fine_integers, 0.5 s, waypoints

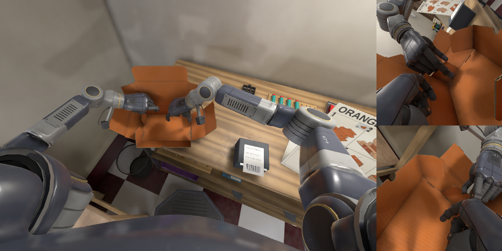R 458 87 71, 11 1 -99, -7 100 0, 56, tips 15 -2 124, 15 95 125, 6 44 73, -10 41 65, -21 39 59. L 485 221 78, 36 -29 -89, -1 95 -31, 29, tips 17 -17 107, 16 -78 107, 6 -43 74, -10 -40 66, -21 -39 60. Base. Head 6 59. Camera 100 8 631, 51 5 -86, 10 -99 0
45759,8686,7127,-1029,30329,120,5606,1456,-180,12448,1528,9479,12508,639,4372,7294,-958,4080,6465,-2095,3949,5860,48471,22067,7847,-1006,27451,-4340,2920,1716,-1651,10677,1608,-7794,10747,597,-4348,7430,-994,-4004,6610,-2117,-3901,5974,0,0,0,1003,10320

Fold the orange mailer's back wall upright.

45075,7554,9642,-1061,30371,95,5625,1466,-153,12454,1516,9590,12502,639,4376,7459,-958,3980,6565,-2093,3869,5942,48506,22131,7761,-1012,27363,-4364,3020,1616,-1451,10677,1603,-7805,10751,598,-4335,7494,-1007,-4008,6662,-2131,-3915,5921,-7,6,1,1007,10320
